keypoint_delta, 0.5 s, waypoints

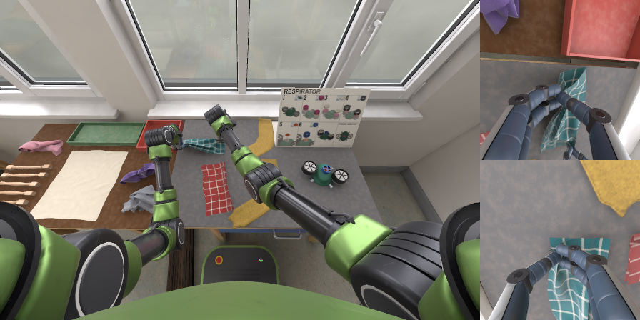R -100 718 596, 0 100 0, 4 0 -100, 0, tips 0 -7 145, 12 3 146, -12 5 147. L -300 690 535, 0 97 25, 1 -25 97, 0, tips 0 4 144, 12 -8 146, -12 -5 146. Base. Head 0 57. Camera 1518, 0 84 54, 100 0 0

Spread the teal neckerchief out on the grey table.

R499500499500500503501500494t500522487i500484492m500483492 L500502498500500502500501502t500480489i500517492m500515492 B500500500
